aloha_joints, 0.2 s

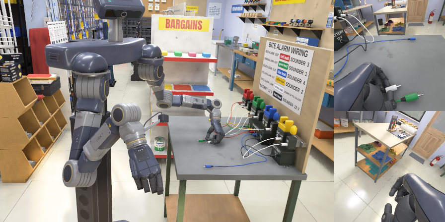R joints 67 28 -47 126 14 -105 43, 422 -344 184, 19 18 -97, 70 -71 0, 8, tips 17 30 106, 18 63 108, 7 44 74, -10 40 66, -21 39 60. L joints 91 47 -75 63 91 -88 -56, 360 408 -4, -26 -43 -87, -85 52 0, 1, tips 18 -34 106, 19 -57 107, 6 -44 71, -10 -40 63, -21 -39 56. Torso joints 626. Base. Camera 722 -942 661, -40 85 -33, 90 44 5
[1.583, 0.821, -1.307, 1.091, 1.597, -1.540, -0.981, 0.01, 0.018, -0.034, 0.106, 0.019, -0.057, 0.107, 0.006, -0.044, 0.071, -0.010, -0.040, 0.063, -0.021, -0.039, 0.056, 1.165, 0.494, -0.827, 2.199, 0.245, -1.826, 0.758, 0.09, 0.017, 0.030, 0.106, 0.018, 0.063, 0.108, 0.007, 0.044, 0.074, -0.010, 0.040, 0.066, -0.021, 0.039, 0.060, 0.626, 0.000, 0.000, 0.000]

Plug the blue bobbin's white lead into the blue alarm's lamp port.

[1.589, 0.824, -1.303, 1.105, 1.597, -1.548, -0.968, 0.00, 0.018, -0.038, 0.105, 0.019, -0.053, 0.106, 0.006, -0.044, 0.068, -0.010, -0.040, 0.060, -0.020, -0.040, 0.054, 1.165, 0.494, -0.826, 2.199, 0.246, -1.827, 0.758, 0.09, 0.017, 0.031, 0.106, 0.018, 0.063, 0.108, 0.007, 0.043, 0.073, -0.010, 0.040, 0.066, -0.021, 0.039, 0.059, 0.626, 0.000, 0.000, 0.000]
